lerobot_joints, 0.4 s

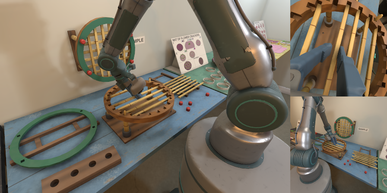R joints -30 30 114 -32 56 -44, 458 121 119, 1 -50 -86, -99 -12 6, 21. Torso joints 160. Base. Camera -91 427 516, 71 -45 -54, -53 -85 0
{"j1.pos": -30.1, "j2.pos": 30.3, "j3.pos": 114.2, "j4.pos": -32.3, "j5.pos": 55.6, "j6.pos": -44.5, "grip.pos": 23, "t1.pos": 160.5, "forward.pos": 0.0, "left.pos": 0.0, "turn_left.pos": 0.0}

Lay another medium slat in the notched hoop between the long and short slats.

{"j1.pos": -30.1, "j2.pos": 27.8, "j3.pos": 114.1, "j4.pos": -31.4, "j5.pos": 57.7, "j6.pos": -46.1, "grip.pos": 16, "t1.pos": 160.5, "forward.pos": 0.1, "left.pos": -0.1, "turn_left.pos": 0.0}
